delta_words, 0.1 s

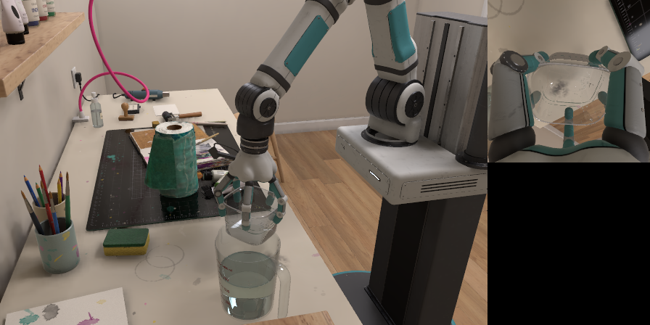R 14 504 829, -5 100 0, 99 5 16, 111, tips 0 -61 147, 59 -19 147, 38 52 146, -38 52 147, -58 -19 147. Camera 602, 0 42 91, 100 0 0

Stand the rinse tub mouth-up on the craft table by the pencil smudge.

R right 2 down 25 away 4 tipright 2 close 15t500508500i484506499m489484499r511484499l518505499
